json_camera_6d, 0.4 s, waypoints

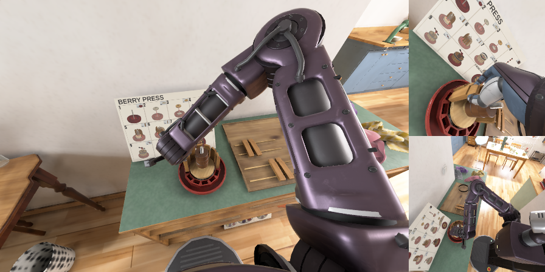R -74 69 497, 12 64 76, -19 -73 65, 12, tips 13 22 104, 12 56 105, 6 38 53, -8 35 48, -18 35 43. Base. Camera 1380, 0 -68 -74
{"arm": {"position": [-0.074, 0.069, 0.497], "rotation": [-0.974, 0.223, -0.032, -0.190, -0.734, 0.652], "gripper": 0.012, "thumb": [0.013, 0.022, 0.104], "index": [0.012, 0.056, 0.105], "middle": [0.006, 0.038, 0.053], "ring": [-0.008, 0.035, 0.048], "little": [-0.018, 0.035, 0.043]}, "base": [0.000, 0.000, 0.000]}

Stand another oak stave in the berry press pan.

{"arm": {"position": [-0.073, 0.074, 0.504], "rotation": [-0.975, 0.222, -0.031, -0.188, -0.735, 0.652], "gripper": 0.000, "thumb": [0.013, 0.035, 0.101], "index": [0.014, 0.044, 0.102], "middle": [0.006, 0.038, 0.053], "ring": [-0.008, 0.036, 0.047], "little": [-0.018, 0.035, 0.044]}, "base": [0.000, 0.000, 0.000]}
